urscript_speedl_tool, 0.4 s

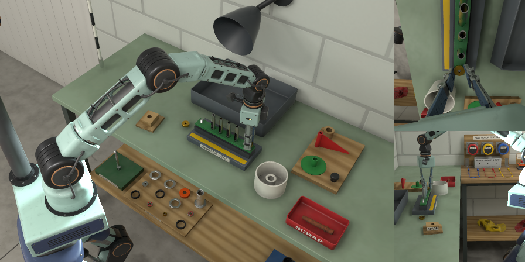R 174 1132 1057, 1 100 0, 32 -1 95, 29. Base. Camera 2025, -1 71 70, 100 1 0

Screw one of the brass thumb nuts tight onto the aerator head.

speedl(in_tool([0.000, 0.000, 0.000, 0.00, 0.00, 2.23]), a=5)
rq_move(213)
set_base([0.000, 0.000, 0.000])
